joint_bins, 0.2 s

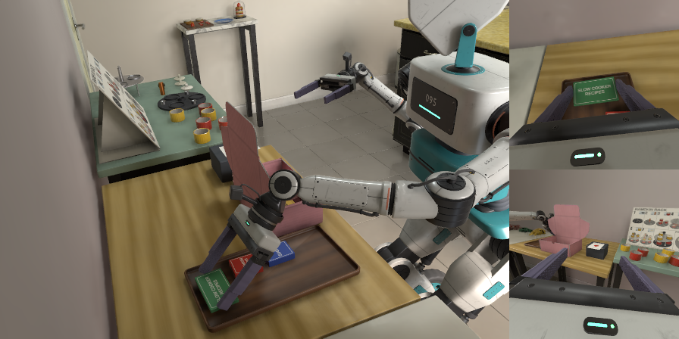R joints -29 25 70 128 -62 71 -42, 342 -402 151, 86 50 -7, 50 -86 -9, 128. L joints 85 27 -81 57 -130 61 50, 780 280 34, 68 16 -72, 23 -97 0, 105. Torso joints 208. Base. Camera 777 951 673, -13 -86 -49, -98 20 -8

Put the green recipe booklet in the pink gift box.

128 128 128 128 128 128 128 255 135 134 131 137 132 137 125 203 128 128 128 128
